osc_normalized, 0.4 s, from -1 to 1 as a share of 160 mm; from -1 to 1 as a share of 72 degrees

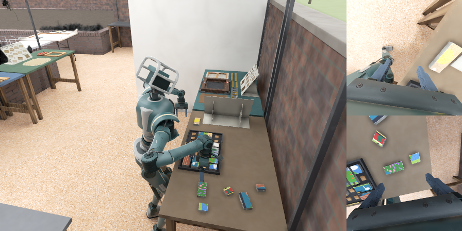R 197 -476 1044, -1 1 -100, -50 -87 0, 110. L 327 380 908, -2 -12 -99, 97 -23 1, 70. Base. Camera -211 -1389 1983, 22 84 -50, 97 -26 -1

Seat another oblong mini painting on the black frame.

[0.000, 0.000, 0.000, 0.000, 0.000, 0.000, -1.00, 0.575, -0.077, 0.005, 0.054, -0.023, -0.117, -0.27, 0.000, 0.000, 0.000]
